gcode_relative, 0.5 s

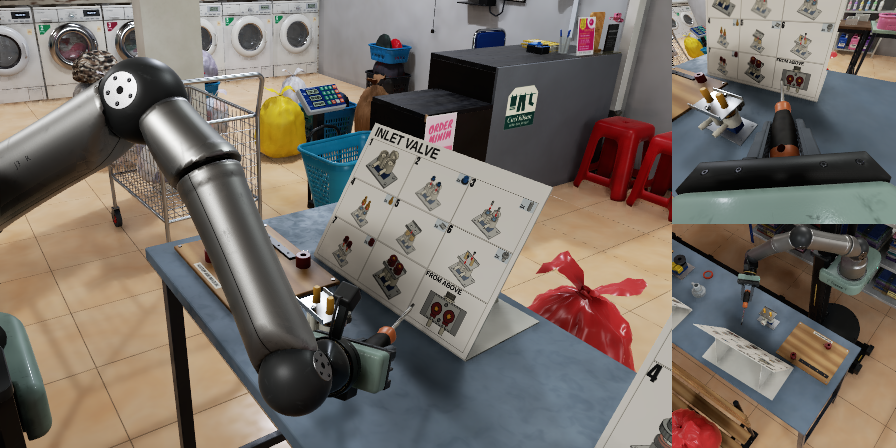R -306 -502 75, 41 -81 -42, -88 -48 6, 33. Base. Camera -825 -73 582, 74 -51 -43, -56 -83 3

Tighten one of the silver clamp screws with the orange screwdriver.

G91 G1 X-1.8 Y-9.1 Z49.1 A-1.5 B30.4 C20.1 S27.1
